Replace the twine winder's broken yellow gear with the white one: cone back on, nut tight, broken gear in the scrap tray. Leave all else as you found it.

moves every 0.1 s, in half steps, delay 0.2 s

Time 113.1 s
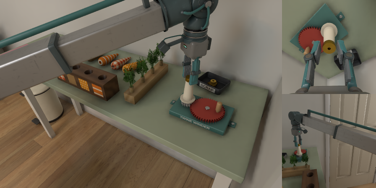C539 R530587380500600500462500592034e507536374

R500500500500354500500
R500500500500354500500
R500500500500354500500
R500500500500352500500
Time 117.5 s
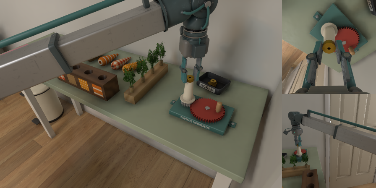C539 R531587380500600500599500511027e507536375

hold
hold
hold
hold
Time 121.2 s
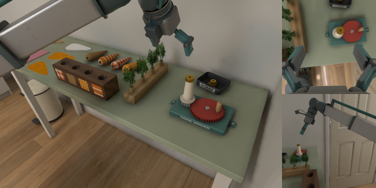C539 R515560377531587538577500436096e474519352

hold
hold
hold
hold
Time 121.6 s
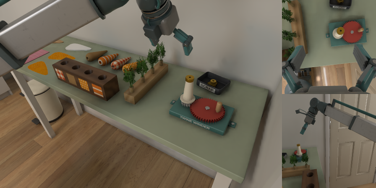C539 R514559377532587538577500436096e473519351

hold
hold
hold
hold
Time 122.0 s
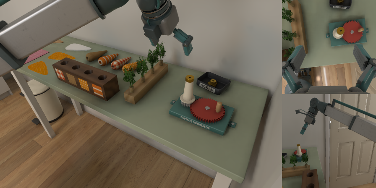C539 R514559377532587538577500436096e473519351

hold
hold
hold
hold
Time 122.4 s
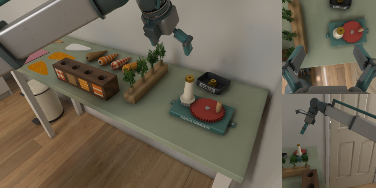C539 R514560377532587538577500436096e473519351

done
